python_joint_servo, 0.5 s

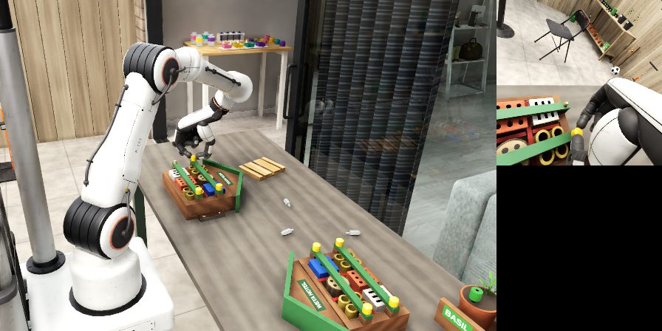R joints -36 27 87 11 90 -139, 428 427 84, 0 0 -100, -71 71 0, 4, tips 24 47 155, 26 81 157, 9 62 100, -14 57 89, -30 56 80. Torso joints 453. Base. Camera -35 -834 720, 42 79 -44, 89 -45 4
arm.servo_j([-0.628, 0.479, 1.517, 0.195, 1.577, -2.422])
arm.gripper.move(0.004)
arm.move_thumb(0.024, 0.047, 0.155)
arm.move_index(0.026, 0.081, 0.157)
arm.move_middle(0.009, 0.062, 0.100)
arm.move_ring(-0.014, 0.057, 0.089)
arm.move_little(-0.030, 0.056, 0.080)
torso.move(0.453)
base.move(0.000, 0.000, 0.000)

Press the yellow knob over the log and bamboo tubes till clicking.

arm.servo_j([-0.632, 0.506, 1.427, 0.187, 1.600, -2.349])
arm.gripper.move(0.009)
arm.move_thumb(0.024, 0.042, 0.155)
arm.move_index(0.025, 0.088, 0.157)
arm.move_middle(0.009, 0.062, 0.102)
arm.move_ring(-0.014, 0.057, 0.091)
arm.move_little(-0.030, 0.056, 0.082)
